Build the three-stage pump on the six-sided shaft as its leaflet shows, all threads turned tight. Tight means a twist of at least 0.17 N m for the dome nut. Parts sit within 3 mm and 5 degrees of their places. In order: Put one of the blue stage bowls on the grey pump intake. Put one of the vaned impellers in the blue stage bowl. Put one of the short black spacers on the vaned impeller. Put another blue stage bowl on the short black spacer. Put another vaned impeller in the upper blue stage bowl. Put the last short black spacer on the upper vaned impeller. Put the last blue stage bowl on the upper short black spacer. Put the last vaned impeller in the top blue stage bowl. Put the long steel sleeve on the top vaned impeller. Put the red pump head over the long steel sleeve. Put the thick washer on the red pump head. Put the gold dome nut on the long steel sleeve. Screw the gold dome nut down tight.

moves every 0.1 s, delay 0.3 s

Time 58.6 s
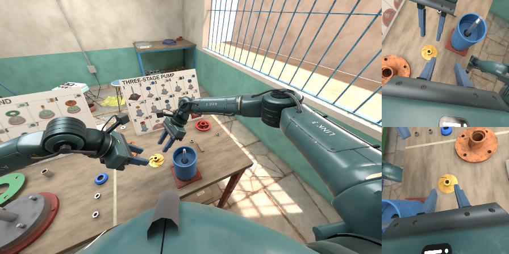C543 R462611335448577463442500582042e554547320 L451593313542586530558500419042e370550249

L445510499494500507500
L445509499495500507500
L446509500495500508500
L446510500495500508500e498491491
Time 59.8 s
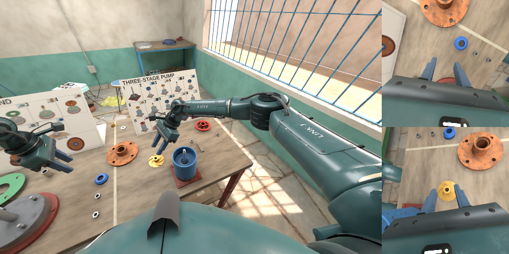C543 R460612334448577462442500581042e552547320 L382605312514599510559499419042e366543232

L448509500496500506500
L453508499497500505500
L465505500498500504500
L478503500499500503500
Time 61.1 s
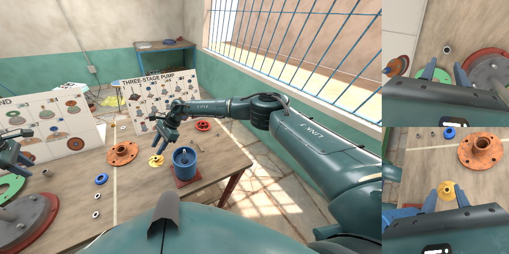C543 R460612334448577462442500581042e551548320 L345612312500600500559500419042e367546240

R493524496
R496517497
R499509498
hold
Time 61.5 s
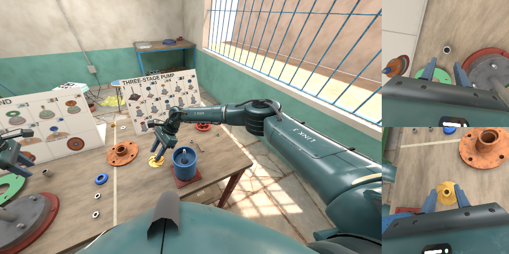C543 R457621332448577462442500581042e547554318 L345612312500600500559500419042e367546240

hold
R500500501500500500472
hold
R500500500
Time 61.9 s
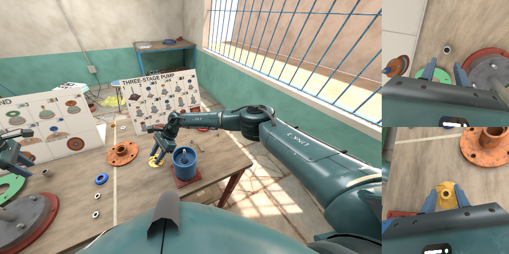C543 R456625331448577462442500581042e546556318 L345612312500600500559500419042e367546240

hold
hold
hold
hold
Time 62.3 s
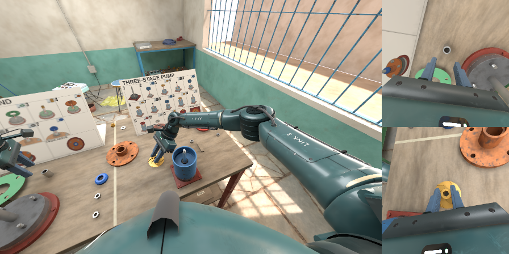C543 R456625331448577462442500581024e546556318 L345612312500600500559500419042e367546240

hold
R501493500
R503485502
R512477509
R523474516
R532475524500500501500
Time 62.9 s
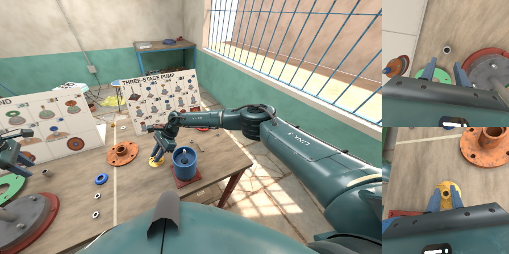C543 R457622332448577463442500581024e547554318 L345612312500600500559500419042e367546240

R538478526
R541478527e524486502
R541477525
R539472515500503500500
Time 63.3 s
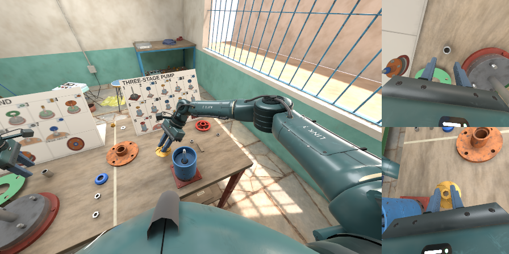C543 R470612341448577463442500581024e558548320 L345612312500600500559500419042e367546240

R536467503500507500500
R530463489500511500500
R523462477500515500500
R519465469500517500500e550468479
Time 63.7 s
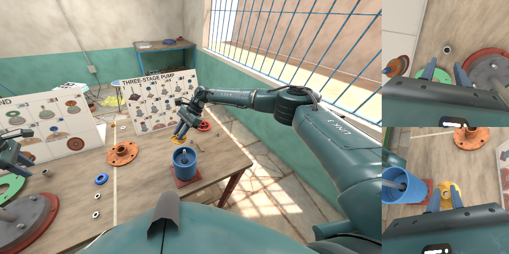C543 R487600348446577466446499584024e572541319 L345612312500600500559500419042e367546240

R518469465500518500500e545471476
R519476462500518500500e543478472
R520484461499518500500e539481470
R515492462499518499500e528481474
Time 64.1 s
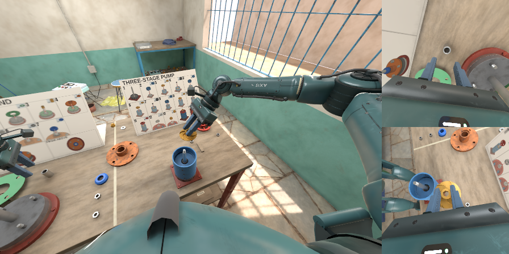C543 R496585336439577481469499595024e594528310 L345612312500600500559500419042e367546240

R505496467500518499500e515481482
R487501479500517500500e496479498
R474503491499515501500e476477512
R473504498499510500500
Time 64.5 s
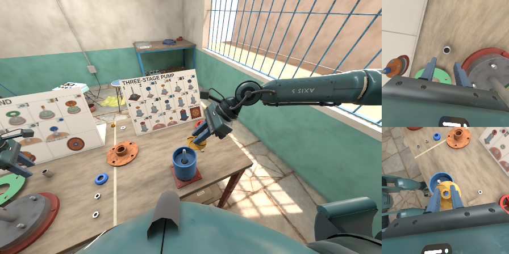C543 R502580320436577498496499600024e607520299 L345612312500600500559500419042e367546240

R481502501500506500500
R491501502
hold
hold
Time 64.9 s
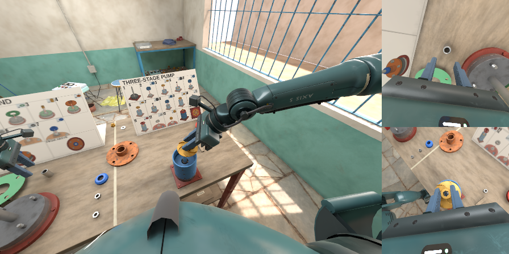C543 R492581318436577507511500599024e597512304 L345612312500600500559500419042e367546240

hold
R499504499 L503506503
R498509499 L507512506
R499514500 L510520508
R500517500 L510525507
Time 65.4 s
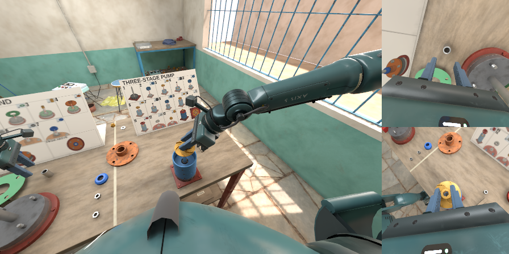C543 R491582318436576508512500599024e596512305 L346613312500600500559500419042e367546240

R500519500 L506523504
R500522500 L503517502500500500469
R500526501e495514507 L501510501
R500528501500501500500e496517507
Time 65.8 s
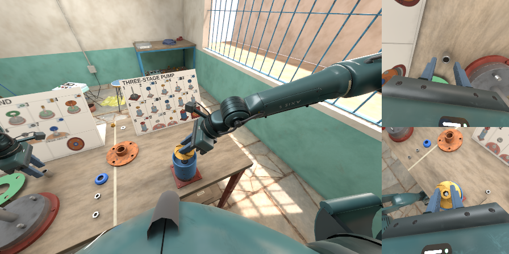C543 R491588318436577508512500599024e594515307 L349621315500600500559500419042e368550244

R500521501e498515505
R500513501500500500510e498509503
R500506501
hold
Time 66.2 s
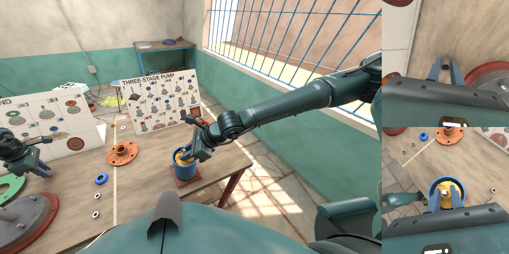C543 R491599318436577508512500599024e593522310 L350624315500600500559500419021e369551245

hold
hold
hold
R504494499 L500493500
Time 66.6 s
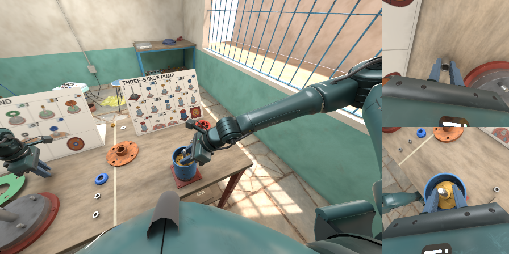C543 R491602318436577508512500599034e592523311 L350624315500600500559500419021e369551244

R509486499e511495492 L502485500
R517477500e523492484 L511476500
R524472506500501500520 L523472500
R527483521500503500500 L536476500
R526499537500506500500 L546482500e498492495
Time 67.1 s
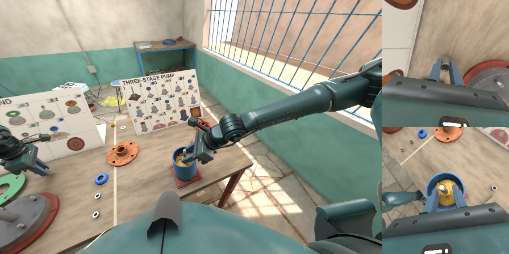C543 R495596318436577508512500599034e598521307 L352619315500600500559500419021e368549243

R525509546499507500500 L551487501e499494499
R525512547499508500500 L552487501
R525512547500508500500 L552486500
R525511547500508500500 L552485501
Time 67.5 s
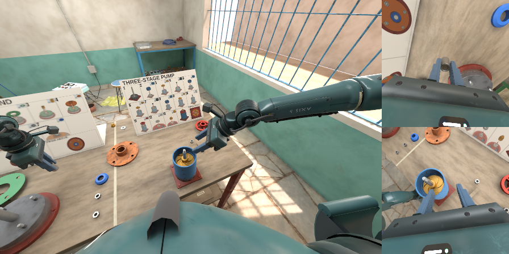C543 R506594332437577513520500598054e606522301 L370610316499600501559501419021e367546240

R525511547500509500500 L551486501
R525511547501509500500 L551487501
R525511547501509500500 L551486500
R524512547500509500500 L552486500
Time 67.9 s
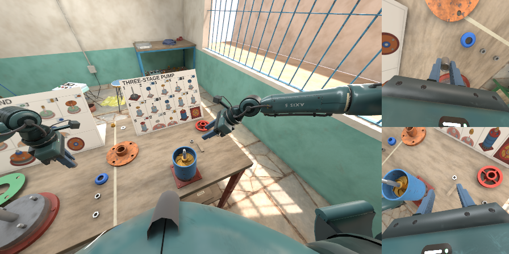C543 R517598353439576520532501595054e607528301 L392604316500600501559501419021e368546244

R518513548500508500500 L552486501e510500528
R510514548500508500500 L551486501e512499530
R495515544 L550486501e515501532
R482515536 L551486500e519504534
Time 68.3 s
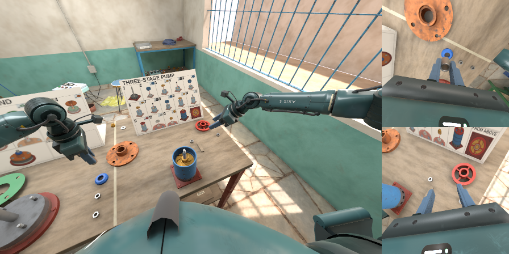C543 R527604374442576528544500590054e604535304 L415597316500600501559501419021e371547254

R479512524 L551486501e523504536
R484507513501501499500 L551486501e526500537
R491503505 L552486500e529497537
L552485500e530487536
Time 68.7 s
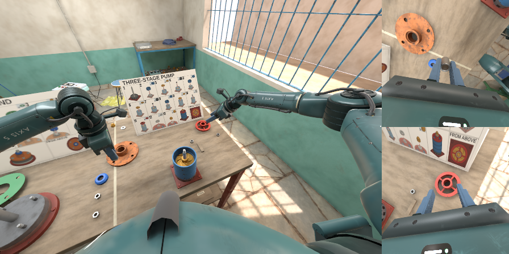C543 R521610390443577531548501588054e591542312 L440591316500600500559500419021e379548269

L551485501e533485534
L551486501e536483532
L551487500e537479529
L551488501e539482526
